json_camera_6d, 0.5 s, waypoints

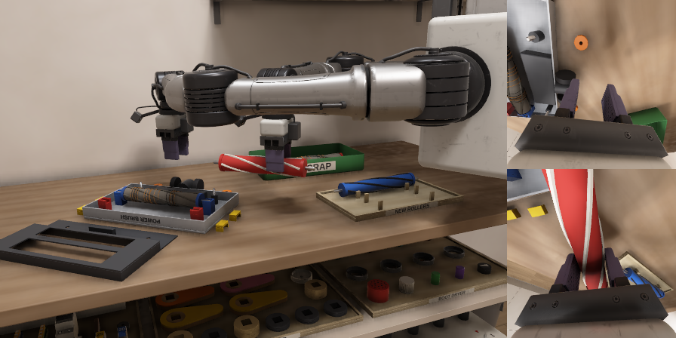R 56 -13 960, 3 96 27, 35 -26 90, 42. L -201 -43 1121, 3 96 28, 34 -27 90, 39. Base. Camera 352, -3 -96 -27
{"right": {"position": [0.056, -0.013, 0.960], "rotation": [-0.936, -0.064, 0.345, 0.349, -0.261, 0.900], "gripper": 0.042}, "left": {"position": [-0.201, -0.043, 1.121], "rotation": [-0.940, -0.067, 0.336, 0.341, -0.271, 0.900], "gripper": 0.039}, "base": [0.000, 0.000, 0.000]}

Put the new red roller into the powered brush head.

{"right": {"position": [0.056, -0.013, 0.959], "rotation": [-0.936, -0.065, 0.345, 0.349, -0.261, 0.900], "gripper": 0.032}, "left": {"position": [-0.202, -0.043, 1.120], "rotation": [-0.940, -0.066, 0.336, 0.341, -0.272, 0.900], "gripper": 0.039}, "base": [0.072, 0.127, -0.001]}
